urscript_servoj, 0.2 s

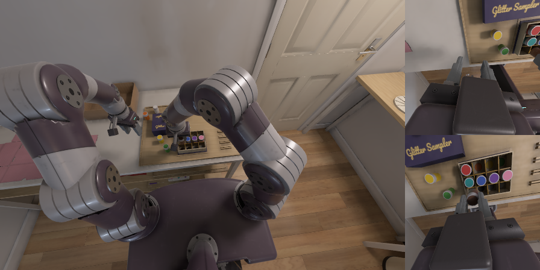R joints -40 15 29 101 -13 28 53, 374 46 131, 17 0 -99, -2 -100 0, 27. L joints 10 13 18 108 0 41 -28, 408 252 179, 1 0 -100, -31 -95 0, 44. Torso joints 705. Base. Camera 9 -8 746, 51 -7 -86, -13 -99 0
servoj([-0.7052, 0.2588, 0.5060, 1.7595, -0.2331, 0.4961, 0.9234]) # right
rq_move(182) # right
servoj([0.1751, 0.2212, 0.3124, 1.8813, -0.0030, 0.7198, -0.4878]) # left
rq_move(136) # left
set_torso([0.705])
set_base([0.000, 0.000, 0.0000])

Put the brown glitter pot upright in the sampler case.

servoj([-0.7355, 0.2820, 0.5297, 1.7560, -0.2401, 0.4594, 0.9642]) # right
rq_move(192) # right
servoj([0.1752, 0.2223, 0.3123, 1.8802, -0.0023, 0.7194, -0.4884]) # left
set_base([0.000, 0.000, 0.0001])
